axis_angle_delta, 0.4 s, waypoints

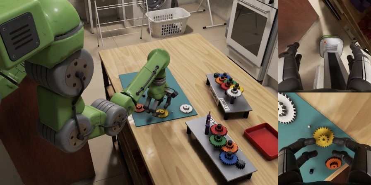R 498 -263 17, 0 -1 -100, -98 22 0, 38, tips 18 -28 132, 18 26 131, -18 26 131, -18 -26 131. L 363 138 105, 0 0 -100, 0 -100 0, 126, tips 18 74 147, 18 -74 147, -18 -74 147, -18 74 147. Base. Camera -285 -589 762, 70 37 -61, 44 -90 -4

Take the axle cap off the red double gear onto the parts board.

right position: -1.0 -3.8 5.4; rotation: 0.00 -0.01 -1.00 8.6; gripper: 2.9; thumb: 0.0 0.6 -0.2; index: 0.0 -0.6 -0.2; middle: 0.0 -0.5 -0.2; ring: 0.0 0.6 -0.2
left position: 0.0 0.0 0.0; rotation: -0.24 -0.97 0.01 0.1
base: 0.0 0.0 0.1
